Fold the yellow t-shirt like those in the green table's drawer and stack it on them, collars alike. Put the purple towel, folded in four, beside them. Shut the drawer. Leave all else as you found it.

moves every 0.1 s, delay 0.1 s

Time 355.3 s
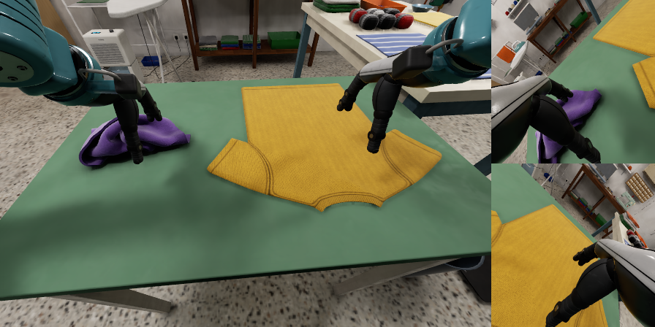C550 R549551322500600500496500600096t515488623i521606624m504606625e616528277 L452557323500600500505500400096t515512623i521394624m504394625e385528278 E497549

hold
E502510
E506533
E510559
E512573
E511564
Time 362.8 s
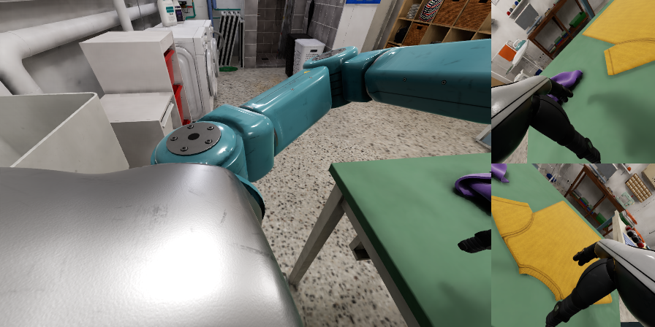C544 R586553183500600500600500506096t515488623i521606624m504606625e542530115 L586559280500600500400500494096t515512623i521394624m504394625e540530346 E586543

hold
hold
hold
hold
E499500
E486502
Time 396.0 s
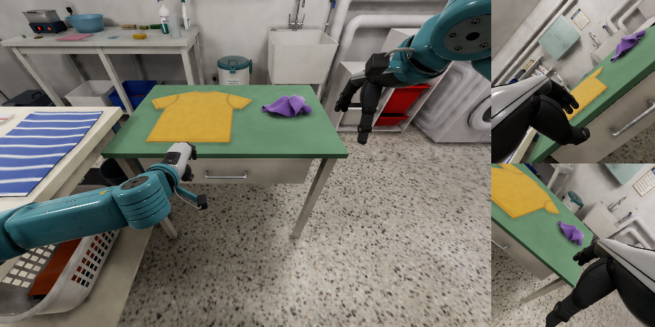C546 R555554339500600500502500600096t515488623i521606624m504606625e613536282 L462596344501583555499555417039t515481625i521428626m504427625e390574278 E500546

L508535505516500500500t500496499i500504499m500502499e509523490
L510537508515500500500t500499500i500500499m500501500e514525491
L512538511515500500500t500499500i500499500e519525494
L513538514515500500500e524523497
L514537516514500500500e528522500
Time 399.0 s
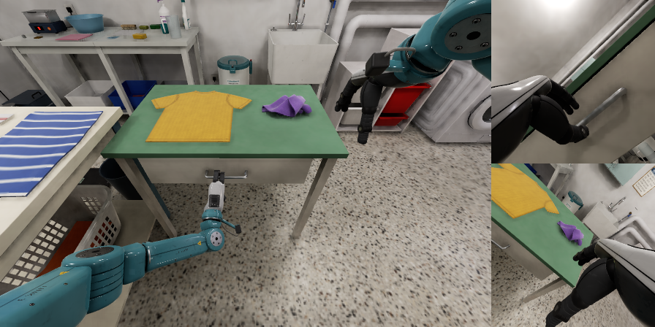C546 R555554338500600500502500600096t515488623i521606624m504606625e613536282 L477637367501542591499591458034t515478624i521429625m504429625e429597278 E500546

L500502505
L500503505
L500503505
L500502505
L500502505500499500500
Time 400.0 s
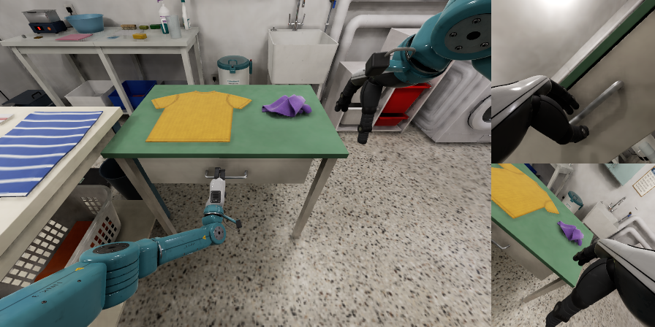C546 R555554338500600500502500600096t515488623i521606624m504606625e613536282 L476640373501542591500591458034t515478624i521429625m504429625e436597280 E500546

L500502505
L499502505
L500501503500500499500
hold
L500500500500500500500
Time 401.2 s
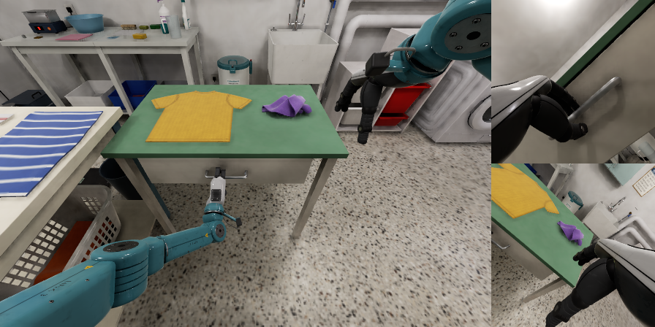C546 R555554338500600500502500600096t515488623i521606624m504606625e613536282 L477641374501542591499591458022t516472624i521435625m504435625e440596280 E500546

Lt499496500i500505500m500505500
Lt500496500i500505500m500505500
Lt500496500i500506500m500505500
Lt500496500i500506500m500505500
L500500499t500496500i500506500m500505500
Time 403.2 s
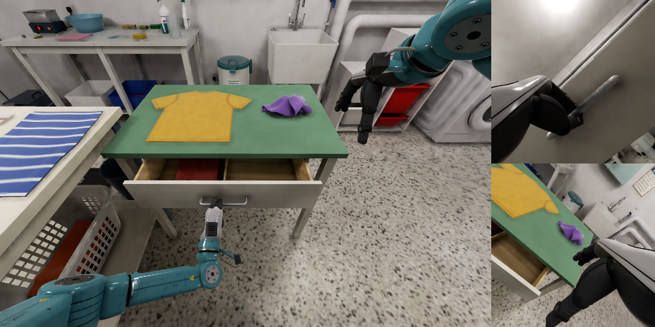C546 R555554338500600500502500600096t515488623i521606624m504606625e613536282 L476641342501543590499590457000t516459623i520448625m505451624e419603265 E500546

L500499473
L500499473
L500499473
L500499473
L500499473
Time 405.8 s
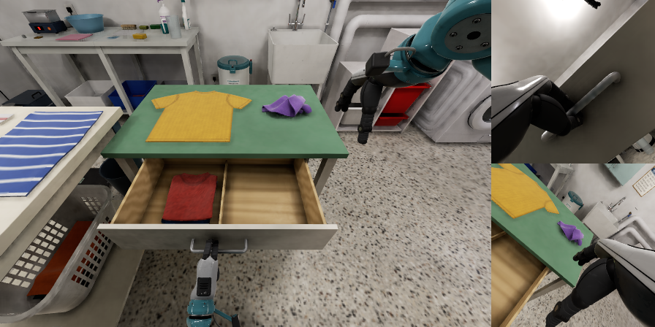C546 R555554338500600500502500600096t515488623i521606624m504606625e613536282 L476642312501542591499591458000t515459623i520451624m505453623e413607250 E500546

L500497530
L501497531
L501497531500500499500
L500496531
L500496530
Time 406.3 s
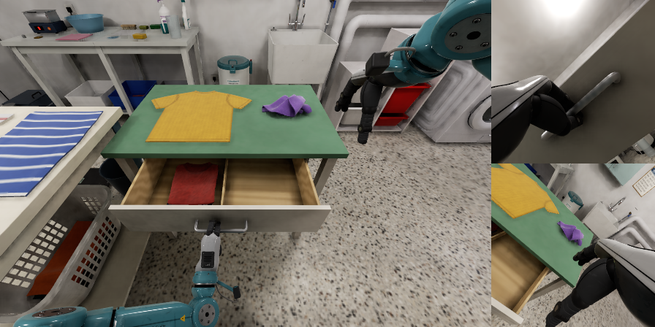C546 R555554338500600500502500600096t515488623i521606624m504606625e613536282 L476642327501542591499591458000t515459623i520451624m505453623e416606256 E500546

L501496530
L501497531
L501496531
L501496531
L501496530
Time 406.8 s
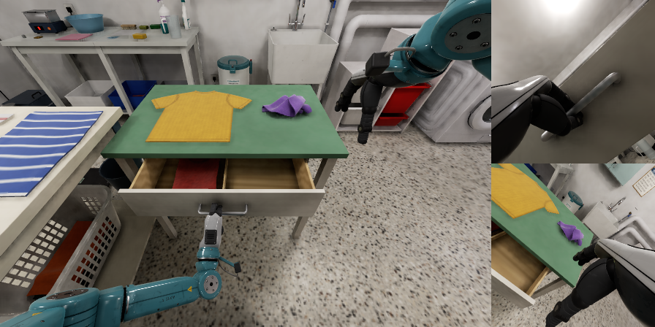C546 R555554338500600500502500600096t515488623i521606624m504606625e613536282 L476642342501542591499591458000t515459623i520451624m505453623e420604263 E500546

L501496530
L501496531
L501496531
L501496531
L501496530
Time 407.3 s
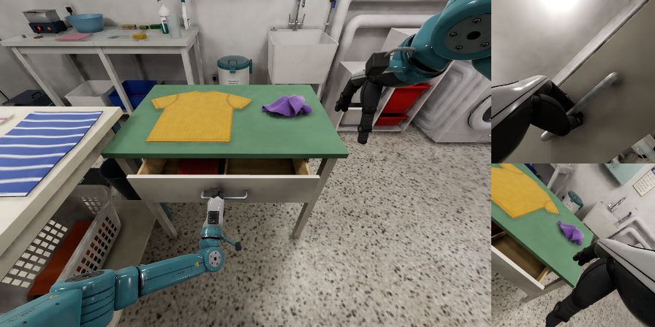C546 R555554338500600500502500600096t515488623i521606624m504606625e613536282 L476642357501542591499591458000t515459623i520451624m505453623e427602270 E500546

L501496527
L501496521
L501496513
L501496506
hold
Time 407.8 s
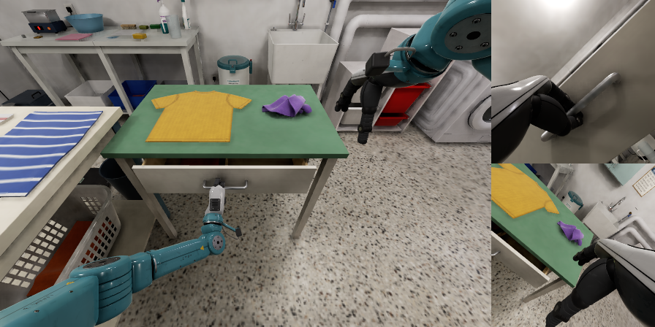C546 R555554338500600500502500600096t515488623i521606624m504606625e613536282 L477642366501542591499591458000t515459623i520451624m505453623e432600274 E500546

hold
L501496503
L501495505
L501495507
L501495508t504476489
L501495508
L501495508
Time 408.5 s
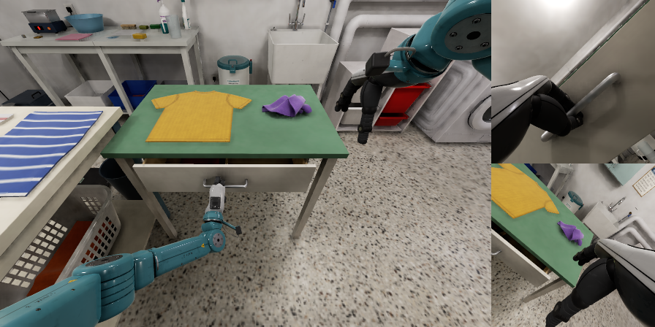C546 R555554338500600500502500600096t515488623i521606624m504606625e613536282 L477642368501542591499591458000t515459623i520451624m505453623e434600275 E500546

L501495507
L501495507
L501494508
L501494508
L501494508
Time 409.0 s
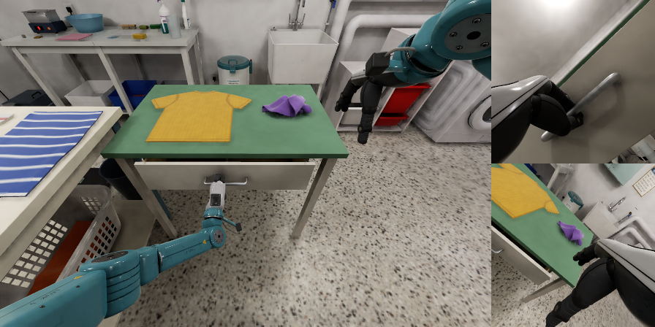C546 R555554338500600500502500600096t515488623i521606624m504606625e613536282 L477642371501542591499591458000t515459623i520451624m505453623e437599276 E500546

L501494508
L501494508
L501494508
L501494508500501499500
L501494507
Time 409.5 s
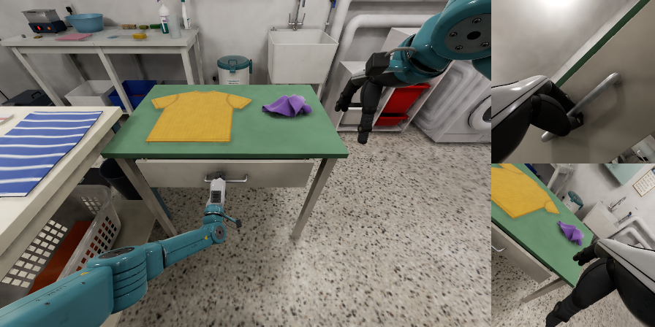C546 R555554338500600500502500600096t515488623i521606624m504606625e613536282 L477641374501542591500591458000t515460623i520452624m505454622e440598278 E500546

L501494505500500500500t503477490i500514493
Lt502486494i500508496m499500500
L501494503t501494498i501503499m499497502
Lt500501500i502498501m499495503
Lm500496502
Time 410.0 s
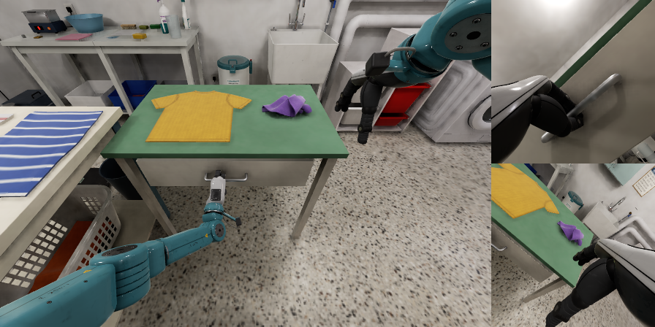C546 R555554338500600500502500600096t515488623i521606624m504606625e613536282 L477641375502542591499591458000t514462623i520452624m504452624e440597278 E500546

Lt502488496i500504498m500501499
Lt503476491i499511495m500505497
L500498501t503477491i499509495m500503497
L500496500t502492497i500496500m500493501
L500495499t501510501i501481503m500485503
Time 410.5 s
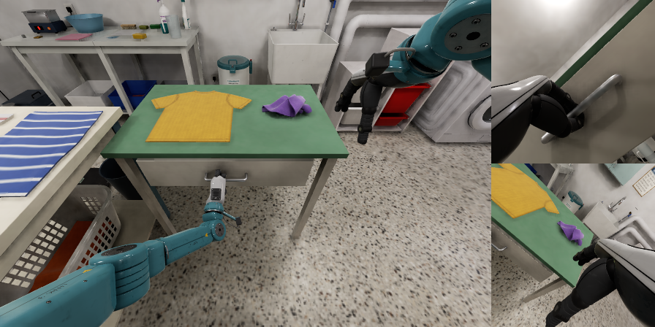C546 R555554338500600500502500600096t515488623i521606624m504606625e613536282 L477641375502542591499591458000t514462623i522454623m504453622e440597278 E500546

L501496498t501516501i501480502m500482502
L501498497t500515501i501481502m500485502
L499501498499499500500i500482501m500487501
L499501499t500503500i499484501m500486501
Lt500499500i498486501m500488501
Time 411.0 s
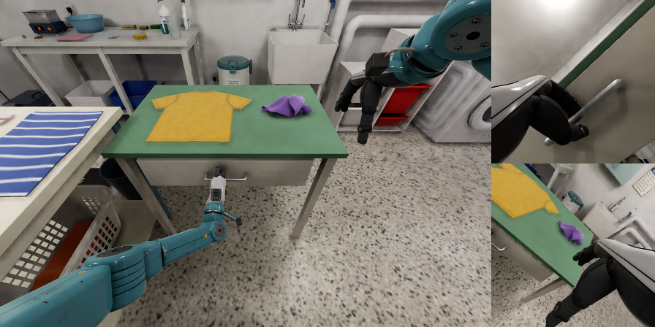C546 R555554338500600500502500600096t515488623i521606624m504606625e613536282 L477639374501542591500591458032t515479624i522433624m504432625e438598278 E500546

hold
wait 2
Li500496501m500500501
Li500497501m500501501
Li501498501m500502501
Lm500503500
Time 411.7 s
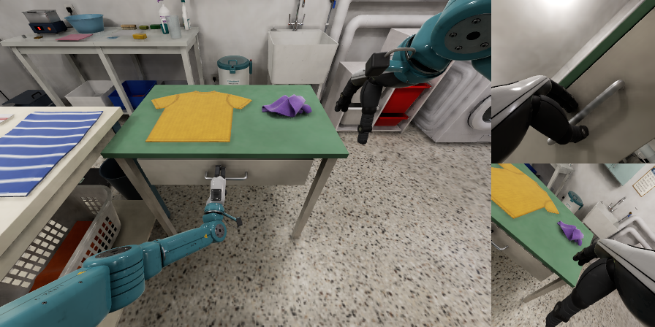C546 R555554338500600500502500600096t515488623i521606624m504606625e613536282 L477639374501542591500591458037t515478624i521426626m504426626e438598278 E500546

Li501499500m500503500
Lm500503499
L500501496i501500500
L500497485
L499492473i500502500
L498487465499500501500i499503500
L495483464498501501500
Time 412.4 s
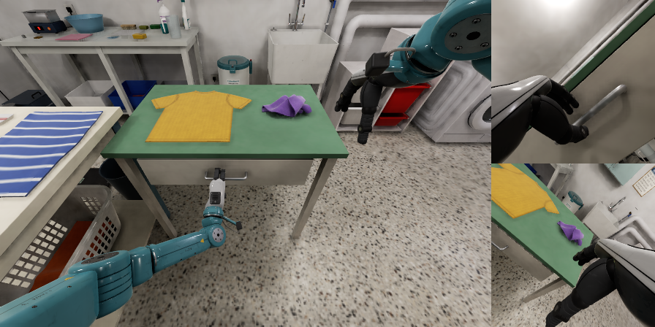C546 R555554338500600500502500600096t515488623i521606624m504606625e613536282 L477636366501543590500590457036t515478624i522427625m504428625e426600273 E500546

L490478470496502501500e456496487
L486476479492504501500
L484475487488506502500
L482474491486507502500
L480472493486508502500
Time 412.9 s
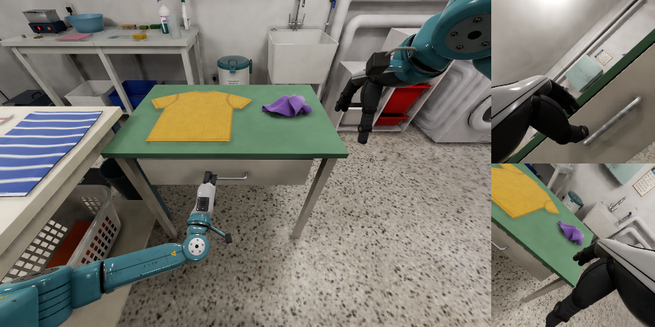C546 R555553338500600500502500600096t515488623i521606624m504606625e613536282 L470625353505556583494583444035t515478624i521429625m504428625e401594268 E500546

L479471493485508502500
L478469494485508503500e462461502
L479470495485508503500e465457503
L478471495485507502500e469456501
L478472496485507502500
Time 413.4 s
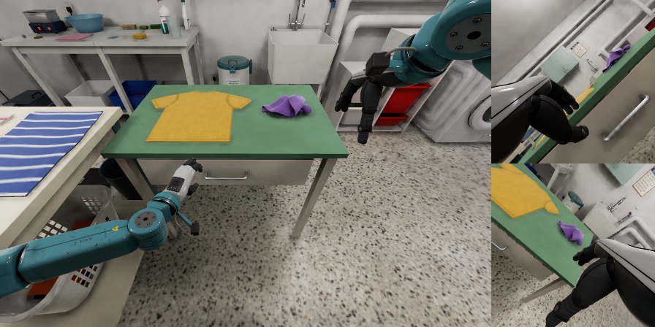C546 R555554338500600500502500600096t515488623i521606624m504606625e613536282 L459609349512577563480564426035t515478624i521429625m504428625e381573268 E500546

L477473498485507503500
L477474501485508503500
L476476504485508503500
L475479507486509504500
L474481511487510505500
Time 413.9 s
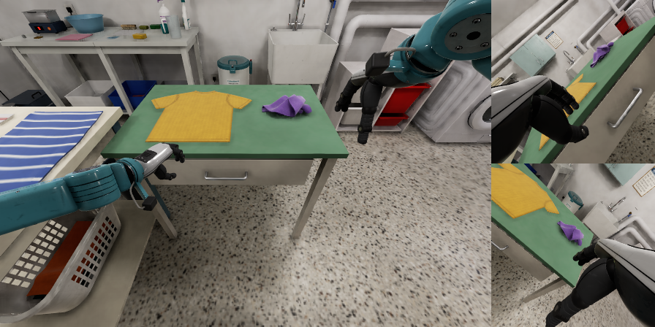C546 R555554338500600500502500600096t515488623i521606624m504606625e613536282 L446596349514591538465541415035t515478624i521429625m504428625e372551266 E500546

L473482515489511506500
L472483518489512506500
L472484520489512506500
L473485520489512506500
L474486520490513507500
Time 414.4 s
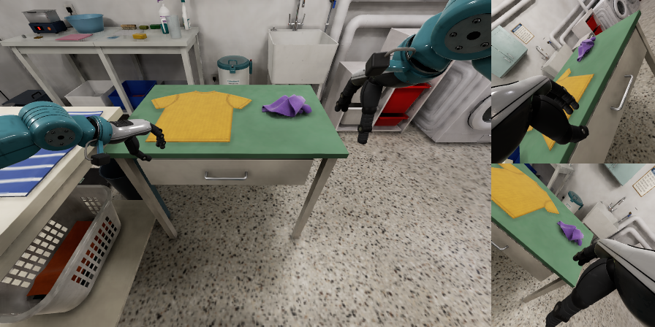C546 R555554338500600500502500600096t515488623i521606624m504606625e613536282 L431587357509598516445518419035t515478624i521429625m504428625e373541272 E500546

L474485520490513507500
L477486518491511505500
L483491513493508504500
L489495508496504503500
L495498503
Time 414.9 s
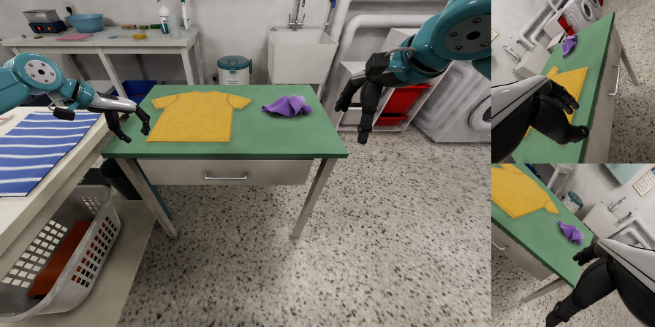C546 R555554338500600500502500600096t515488623i521606624m504606625e613536282 L419580366501600500429500430035t515478624i521429625m504428625e382538283 E500546

hold
hold
hold
hold
L500500500500501500500 B503502500
B510506499
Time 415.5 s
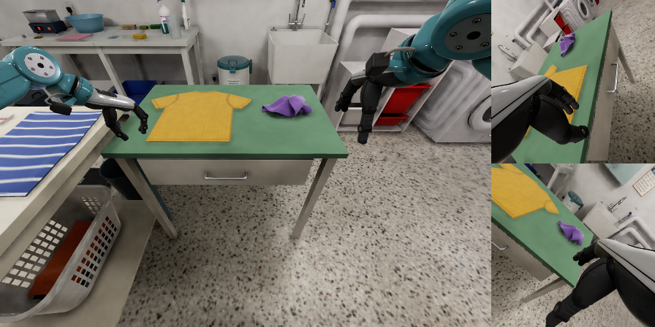C546 R555554338500600500502500600096t515488623i521606624m504606625e613536282 L418580366500600499429499430035t515478624i521429625m504428625e382538283 E500546

B517511497
L499502502 B525516496
B532520496
B537524495
B542527494
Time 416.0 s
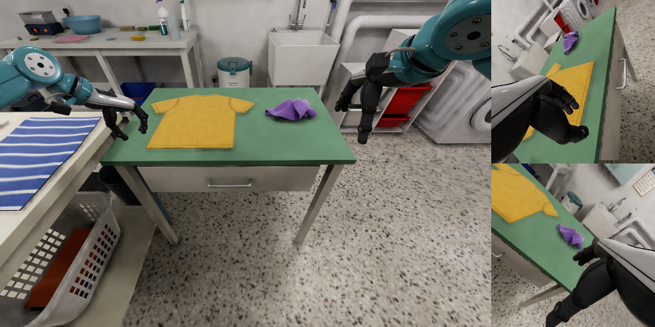C546 R555554338500600500502500600096t515488623i521606624m504606625e612536284 L418580366500600499428499430035t515478624i521429625m504428625e380538286 E500546

B547530493
B551532493
B554534493
B556535492
B557535492
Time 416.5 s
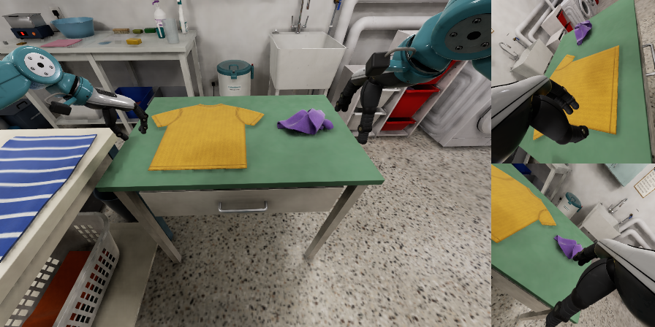C546 R555554338500600500502500600096t515488623i521606624m504606625e611536285 L418580366500600499428499430035t515478624i521429625m504428625e380538287 E500546

B557535492
B556535492
B554534492
B550532493
B547530493
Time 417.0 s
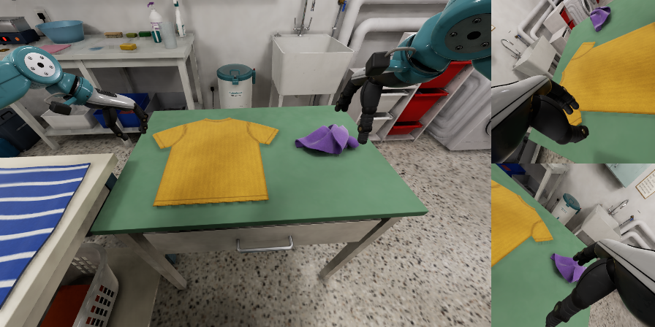C546 R555554338500600500502500600096t515488623i521606624m504606625e612536284 L418580366500600499428499430035t515478624i521429625m504428625e381538286 E500546

B542527494
B537523495
B531519496
B524515496
B517511497
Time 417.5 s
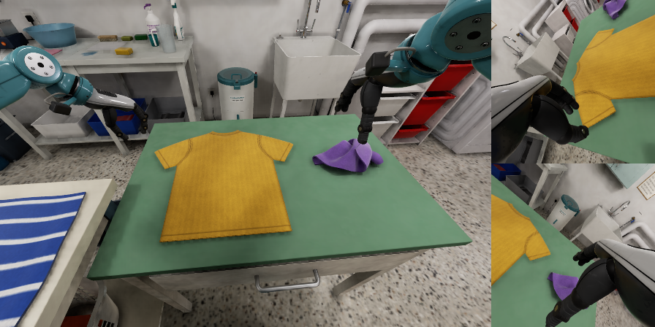C546 R555554338500600500502500600096t515488623i521606624m504606625e613536282 L418580366500600499428499430035t515478624i521429625m504428625e382538284 E500546

B510507499
hold
hold
hold
hold
